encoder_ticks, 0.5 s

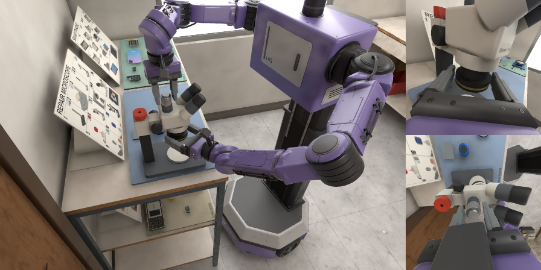R joints 94 24 101 86 -40 -129 -154, 520 -59 1122, 0 0 -100, -99 12 0, 43. L joints 83 33 54 102 103 -45 -3, 496 -53 969, 42 -91 0, -91 -42 0, 82. Torso joints 813. Base. Camera 739 575 1607, -34 -63 -70, -88 48 0
3122,2317,3194,3025,1590,579,301,43,2990,2424,2663,3208,3219,1539,2014,82,813,0,0,2048

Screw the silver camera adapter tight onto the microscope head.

3126,2318,3189,3025,1590,585,319,26,2990,2424,2663,3207,3219,1539,2014,63,813,0,0,2048
